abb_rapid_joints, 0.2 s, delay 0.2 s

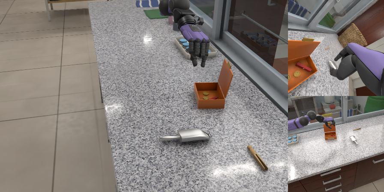R joints 18 -6 117 -33 -53 1, 478 -27 1090, 34 -10 -93, 91 27 31, 12, tips 15 26 122, 15 69 123, 7 36 86, -9 32 78, -18 32 70. Torso joints 502. Base. Camera 1412 -404 1564, -84 16 -52, 20 98 -2
MoveAbsJ [17.7,-5.6,116.7,-33.2,-52.8,1.1], vmax, fine, tool0;
g_MoveTo 11.6;
Set_thumb [15.0,26.1,121.8];
Set_index [15.3,69.3,122.9];
Set_middle [6.6,36.0,86.5];
Set_ring [-8.7,31.6,78.4];
Set_little [-18.4,32.4,70.1];
Set_torso [501.6];
Set_base [0.0,0.0,0.0];

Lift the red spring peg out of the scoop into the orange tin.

Stop;
